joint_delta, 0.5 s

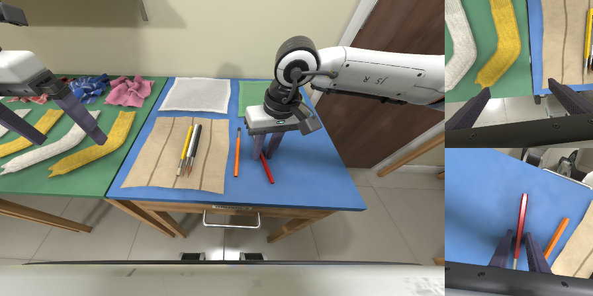R joints 95 35 -89 111 -86 92 -113, 409 -118 812, 0 0 -100, -16 99 0, 29. L joints -19 120 33 114 120 -88 37, 370 340 928, 0 0 -100, 0 -100 0, 128. Torso joints 215. Base. Head 0 52. Camera 145 0 1178, 62 0 -78, 0 -100 0

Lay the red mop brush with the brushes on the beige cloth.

R500500500499500500499494 B500500500 E501500
